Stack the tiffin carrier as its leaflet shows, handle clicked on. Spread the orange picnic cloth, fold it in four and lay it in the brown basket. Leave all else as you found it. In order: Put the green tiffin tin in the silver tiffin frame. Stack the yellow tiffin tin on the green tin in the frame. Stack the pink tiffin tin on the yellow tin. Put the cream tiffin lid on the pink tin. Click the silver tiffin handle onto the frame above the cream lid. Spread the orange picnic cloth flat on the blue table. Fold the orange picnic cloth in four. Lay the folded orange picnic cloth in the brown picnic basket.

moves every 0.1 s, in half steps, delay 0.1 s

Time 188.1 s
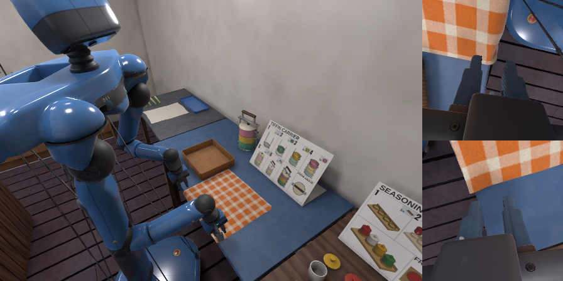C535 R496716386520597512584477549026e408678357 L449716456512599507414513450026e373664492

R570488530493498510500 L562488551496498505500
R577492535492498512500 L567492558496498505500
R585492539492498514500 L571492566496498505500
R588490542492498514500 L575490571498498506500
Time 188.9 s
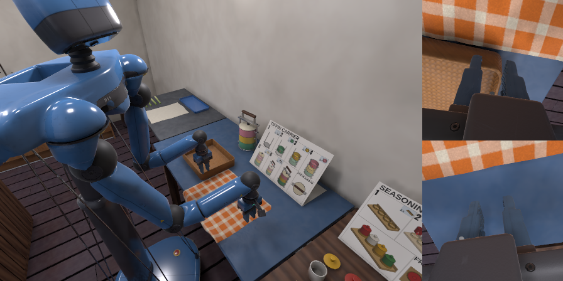C535 R529712400501600501585498553026e452669372 L478712481503600500415503447026e400677464

R517496507 L515496515
hold
hold
hold
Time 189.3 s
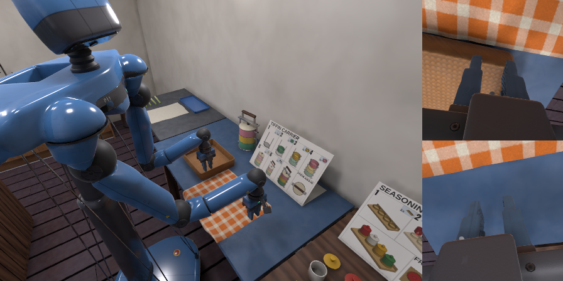C535 R532711401500600500585501553026e458666375 L481711483502600500415502447026e406677465

hold
hold
R500496500 L500496500
R500484500e500486500 L500484500e500486500
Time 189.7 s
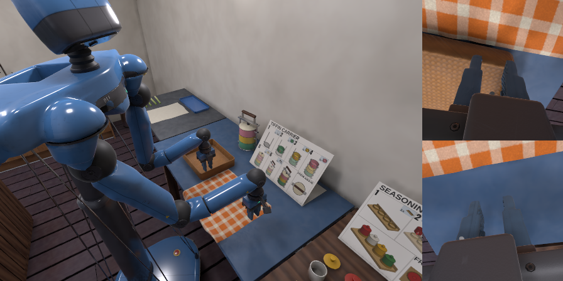C535 R532711401500600500585500553026e458666374 L481711483502600500415502447026e406677465

R500468500e500468500 L500468500e500468500
R500458500e500458500 L498458499e500458500
R498458499e500458500 L498458499e500458500
R498464499e498462499 L500464500e500460500
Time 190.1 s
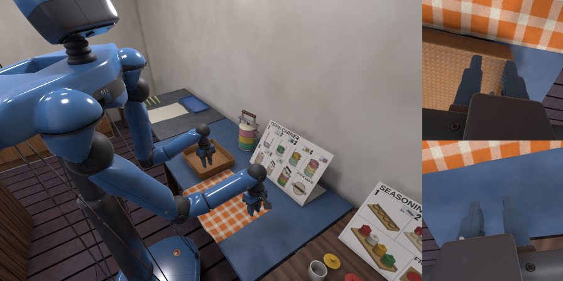C535 R532704401500600500585500553026e458660375 L481704483503600500415502447026e406672465

R500478500e500474500 L500480500e500474500
L500494500
hold
hold
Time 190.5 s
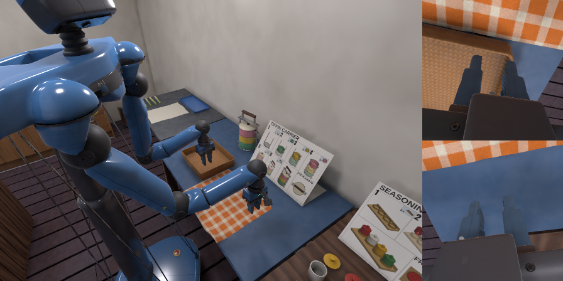C535 R532700401500600500585500553026e458654374 L481700483502600500415502447026e406666465

hold
hold
R485532510500498500516 L493530481499500502516
R472568519 L490562464499498502500
R464584523500498500500 L488580461501498502500
